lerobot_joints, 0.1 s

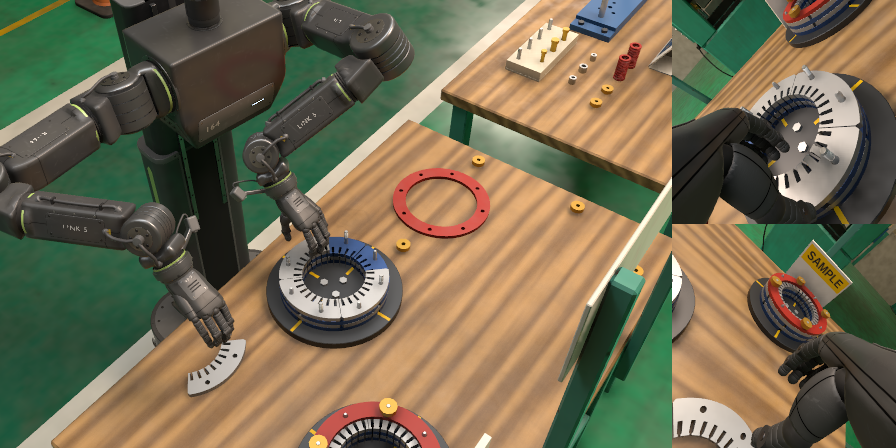R joints 106 85 -106 122 71 -58 36, 473 -337 149, -1 0 -100, 99 13 -1, 54, tips 13 6 105, 18 72 106, 4 72 105, -11 73 102, -23 75 91. L joints 109 -3 -115 116 65 -81 131, 397 -74 85, 0 1 -100, -99 -13 0, 52, tips 13 -7 105, 17 -72 105, 3 -72 106, -11 -74 102, -23 -68 92. Torso joints 713. Base. Camera 1167 -691 1172, -51 47 -72, 69 73 -1
{"right_j1.pos": 106.3, "right_j2.pos": 84.6, "right_j3.pos": -106.3, "right_j4.pos": 122.0, "right_j5.pos": 70.7, "right_j6.pos": -57.9, "right_j7.pos": 36.1, "right_grip.pos": 66, "right_thumb_x.pos": 12.8, "right_thumb_y.pos": 6.0, "right_thumb_z.pos": 104.8, "right_index_x.pos": 17.8, "right_index_y.pos": 72.2, "right_index_z.pos": 105.6, "right_middle_x.pos": 3.6, "right_middle_y.pos": 72.2, "right_middle_z.pos": 105.1, "right_ring_x.pos": -10.5, "right_ring_y.pos": 72.7, "right_ring_z.pos": 102.2, "right_little_x.pos": -22.8, "right_little_y.pos": 74.7, "right_little_z.pos": 91.4, "left_j1.pos": 108.7, "left_j2.pos": -2.5, "left_j3.pos": -115.4, "left_j4.pos": 115.8, "left_j5.pos": 64.8, "left_j6.pos": -81.1, "left_j7.pos": 130.8, "left_grip.pos": 65, "left_thumb_x.pos": 12.9, "left_thumb_y.pos": -6.8, "left_thumb_z.pos": 104.7, "left_index_x.pos": 17.4, "left_index_y.pos": -71.6, "left_index_z.pos": 105.4, "left_middle_x.pos": 3.3, "left_middle_y.pos": -72.0, "left_middle_z.pos": 105.6, "left_ring_x.pos": -11.1, "left_ring_y.pos": -74.3, "left_ring_z.pos": 101.8, "left_little_x.pos": -23.4, "left_little_y.pos": -68.0, "left_little_z.pos": 92.1, "t1.pos": 713.5, "forward.pos": 0.0, "left.pos": 0.0, "turn_left.pos": 0.0}

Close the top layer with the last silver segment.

{"right_j1.pos": 106.1, "right_j2.pos": 83.5, "right_j3.pos": -117.1, "right_j4.pos": 121.4, "right_j5.pos": 62.0, "right_j6.pos": -49.2, "right_j7.pos": 41.3, "right_grip.pos": 66, "right_thumb_x.pos": 12.8, "right_thumb_y.pos": 5.9, "right_thumb_z.pos": 104.8, "right_index_x.pos": 17.7, "right_index_y.pos": 72.6, "right_index_z.pos": 105.5, "right_middle_x.pos": 3.6, "right_middle_y.pos": 72.2, "right_middle_z.pos": 105.1, "right_ring_x.pos": -10.5, "right_ring_y.pos": 72.9, "right_ring_z.pos": 102.3, "right_little_x.pos": -23.4, "right_little_y.pos": 73.9, "right_little_z.pos": 92.2, "left_j1.pos": 120.6, "left_j2.pos": 4.1, "left_j3.pos": -114.1, "left_j4.pos": 121.9, "left_j5.pos": 72.8, "left_j6.pos": -76.2, "left_j7.pos": 126.0, "left_grip.pos": 73, "left_thumb_x.pos": 12.9, "left_thumb_y.pos": -3.0, "left_thumb_z.pos": 104.7, "left_index_x.pos": 17.4, "left_index_y.pos": -74.5, "left_index_z.pos": 105.3, "left_middle_x.pos": 3.4, "left_middle_y.pos": -74.8, "left_middle_z.pos": 105.5, "left_ring_x.pos": -11.0, "left_ring_y.pos": -77.1, "left_ring_z.pos": 101.7, "left_little_x.pos": -23.3, "left_little_y.pos": -74.9, "left_little_z.pos": 91.9, "t1.pos": 713.3, "forward.pos": -0.2, "left.pos": -0.2, "turn_left.pos": 0.0}
